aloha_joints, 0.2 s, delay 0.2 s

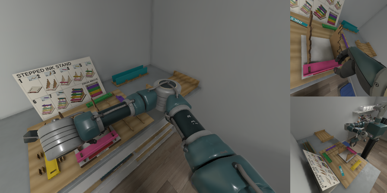R joints 86 11 -87 119 54 -116 118, 435 71 136, 4 -2 -100, 94 -35 4, 18, tips 15 30 124, 24 63 125, 7 63 125, -10 40 66, -22 39 59. Torso joints 628. Base. Head -21 40. Camera 133 -32 560, 72 -27 -64, -36 -93 0
[1.502, 0.200, -1.516, 2.072, 0.936, -2.027, 2.059, 0.19, 0.015, 0.030, 0.124, 0.024, 0.063, 0.125, 0.007, 0.063, 0.125, -0.010, 0.040, 0.066, -0.022, 0.039, 0.059, 0.628, 0.000, 0.000, 0.000, -0.366, 0.692]

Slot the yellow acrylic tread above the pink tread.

[1.501, 0.196, -1.517, 2.066, 0.934, -2.026, 2.057, 0.19, 0.014, 0.030, 0.124, 0.024, 0.063, 0.125, 0.007, 0.063, 0.125, -0.010, 0.040, 0.066, -0.021, 0.039, 0.059, 0.628, 0.008, 0.012, 0.098, -0.364, 0.693]
